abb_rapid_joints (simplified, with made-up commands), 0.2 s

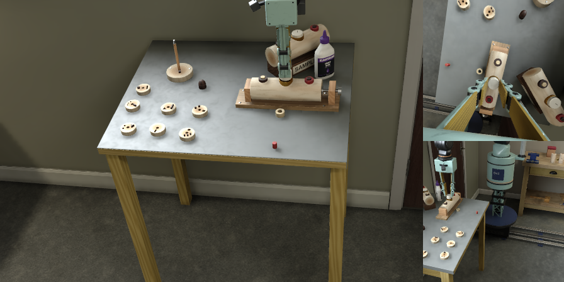R joints 15 46 94 0 40 -19, 835 -214 131, 0 0 -100, 8 -100 0, 34. Torso joints 148. Camera 636 1213 1109, 23 -72 -65, -97 -20 -12
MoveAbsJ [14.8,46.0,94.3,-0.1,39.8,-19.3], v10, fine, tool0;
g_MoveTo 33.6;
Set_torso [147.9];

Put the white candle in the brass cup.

MoveAbsJ [14.8,46.5,94.5,-0.1,39.1,-19.3], v50, fine, tool0;
g_MoveTo 28.1;
